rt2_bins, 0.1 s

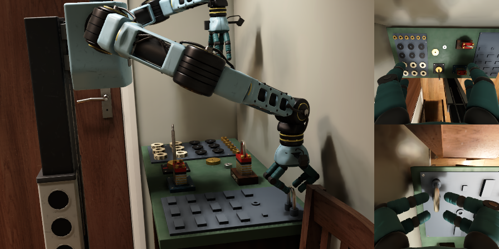R 510 -292 861, -1 0 -100, -100 -1 1, 22, tips 19 -19 109, 19 19 110, -19 19 109, -19 -19 109. L 442 215 1193, 0 0 -100, 0 -100 0, 112, tips 19 66 131, 19 -66 131, -19 -66 131, -19 66 131. Base. Camera 99 -1387 1305, 13 97 -21, 99 -14 -5

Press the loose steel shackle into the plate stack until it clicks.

0 128 127 126 128 128 128 204 128 128 128 128 128 128 128 128 128 128 128 128 128 128 128 128 128 128 0 128 128 128 128 128 128 128 128 128 128 128 128 128 128 128
